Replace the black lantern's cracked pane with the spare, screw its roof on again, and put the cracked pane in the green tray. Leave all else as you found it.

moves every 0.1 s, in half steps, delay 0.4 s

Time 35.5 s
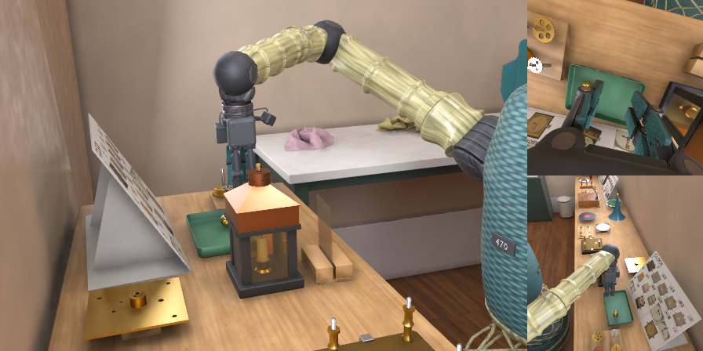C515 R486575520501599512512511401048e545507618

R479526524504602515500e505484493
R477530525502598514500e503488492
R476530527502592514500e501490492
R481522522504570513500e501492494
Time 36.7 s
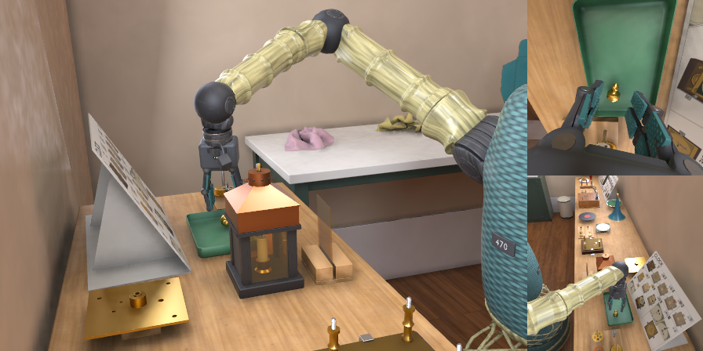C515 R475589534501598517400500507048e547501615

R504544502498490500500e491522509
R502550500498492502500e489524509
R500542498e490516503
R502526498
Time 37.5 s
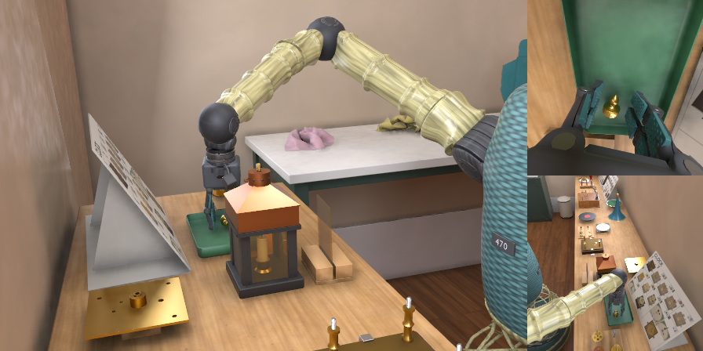C515 R475601534500599516400500500048e544505616

hold
R500500500500500500460
R500500500500500500460
R500500500500500500460
R500500500500500500473
hold
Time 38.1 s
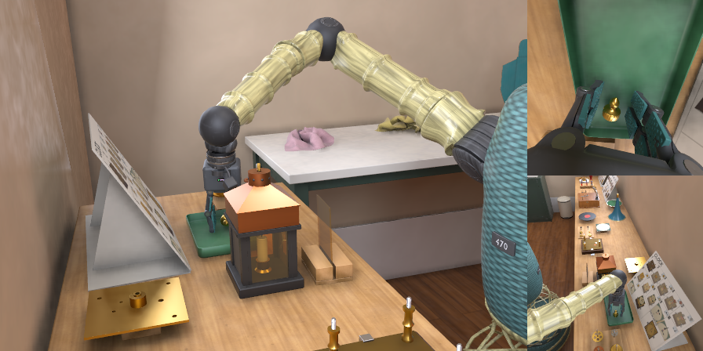C515 R475602534500599516400500500048e544506616

hold
hold
hold
R500498498
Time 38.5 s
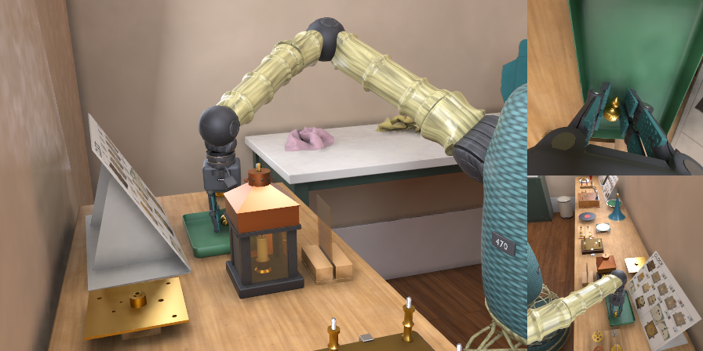C515 R475602534500599515400500500026e544506616

R500492498
R500470498
R504450497498500500500e515490508
R526444483484500500500e531510538
R546452470466500500500
R557464465456500500500
R557476463452500500500
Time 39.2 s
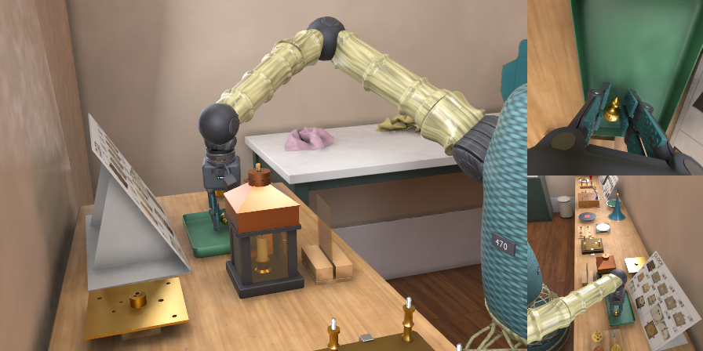C515 R475600534500599515400500500026e545505616

R555482463450500498500
R555486463450498498500e545592574
R555490463450498500500
R555494465450500500500
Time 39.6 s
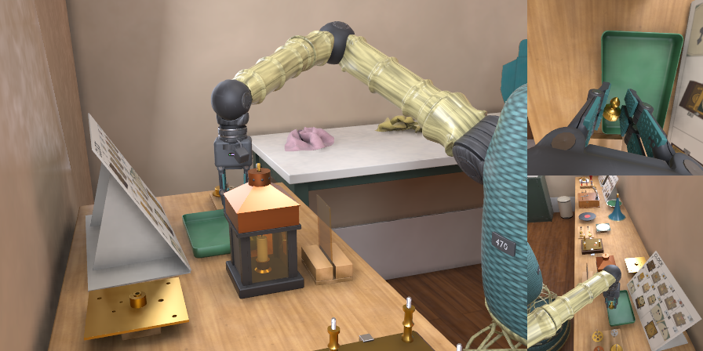C515 R484590529499600494400499501026e554510628

R555496463450500500500
R557502463452500500500
R557512463452500498500
R555522465454500498500
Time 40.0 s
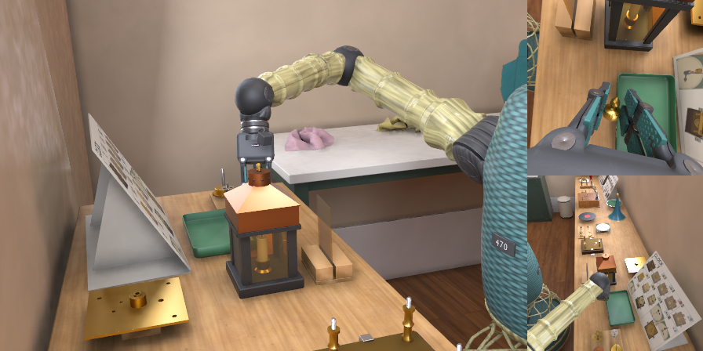C515 R496587520499591458400499500026e564529644

R537528475466500500500
R520528488480500499500
R509516495490500501500
hold
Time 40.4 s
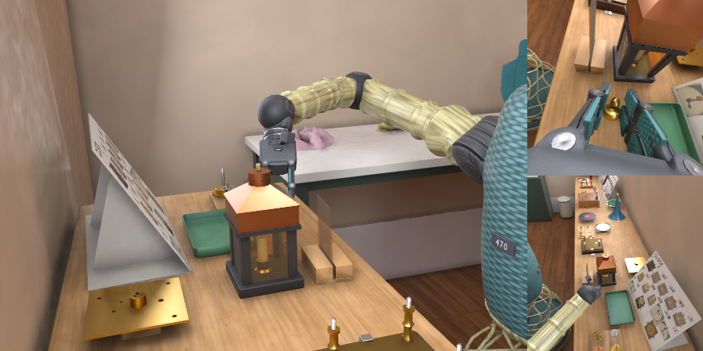C515 R508587512499570429400500501026e574548654

R500500498500500500500
hold
R500500500
R502504502494500499500
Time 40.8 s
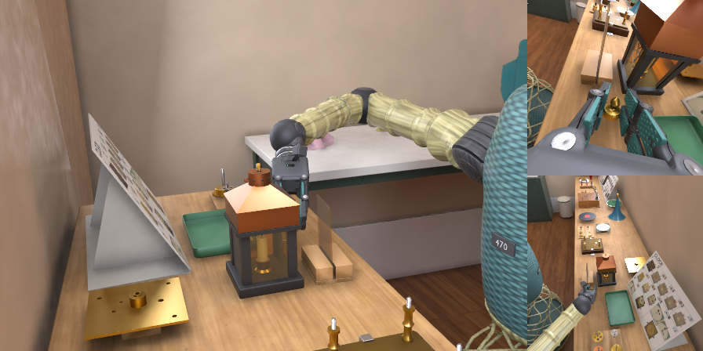C515 R513592509499557418400500501026e579559658

R502508502486500500500
R499516506476500501500
R501522508470498500500
R501520506472500498500
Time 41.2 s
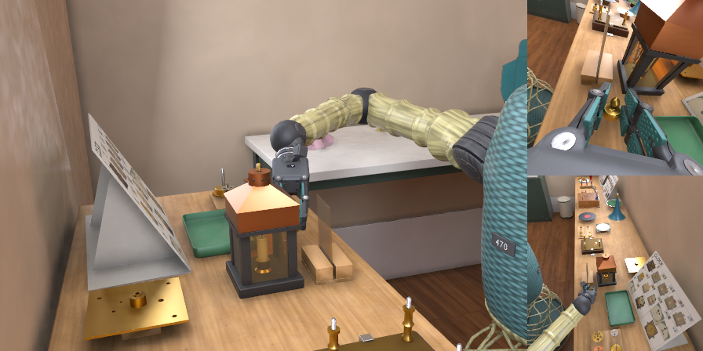C515 R513593509499556417400500501026e579559658

R499514504480500499500
R500514502490500501500
R500512500
R500512498
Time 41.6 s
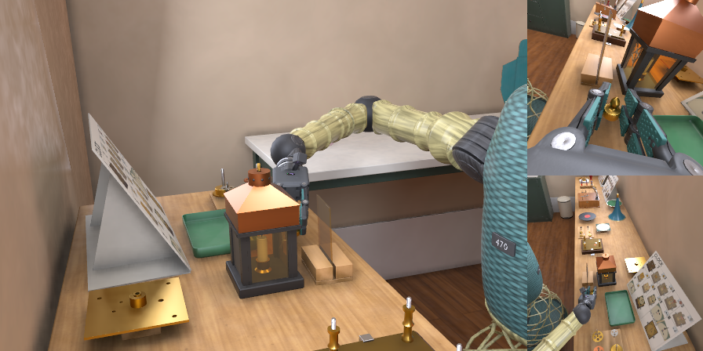C515 R513596510499541409400500500026e584567660

R500510498
R500506500
hold
hold
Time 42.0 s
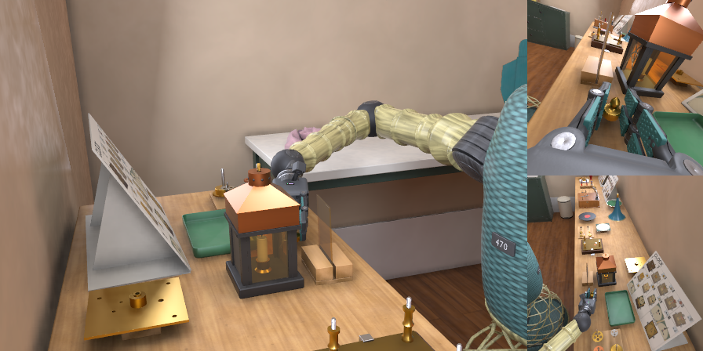C515 R513599511499532405400500501026e586570661

R500502498502500500523
hold
hold
hold
